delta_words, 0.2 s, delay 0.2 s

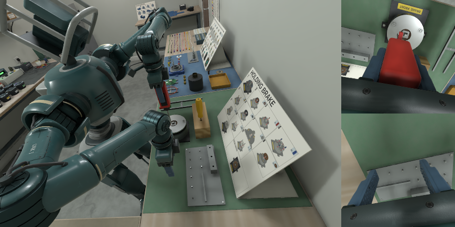R -103 515 335, 0 100 1, 3 -1 100, 70. L -112 378 563, 0 100 0, 2 0 100, 42. Base. Camera 637, -13 64 76, 98 20 0

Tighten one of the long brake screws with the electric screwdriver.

R right 0 L left 22 down 6 near 16 tipaway 0 close 10
